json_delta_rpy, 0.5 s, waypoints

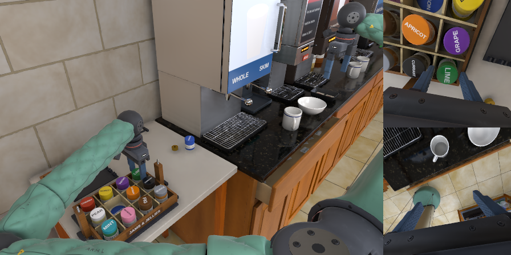R 508 -538 329, 0 0 -100, 0 -100 0, 110. L 739 242 58, 0 0 -100, 98 18 0, 56. Base. Camera 6 503 717, 70 -48 -53, -58 -82 -2

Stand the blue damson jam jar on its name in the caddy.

{"right": {"position": {"x": -0.1, "y": -0.2, "z": 0.0}, "rotation": {"roll": 0.0, "pitch": -0.1, "yaw": 0.0}}, "left": {"position": {"x": 19.2, "y": -72.7, "z": 23.0}}}
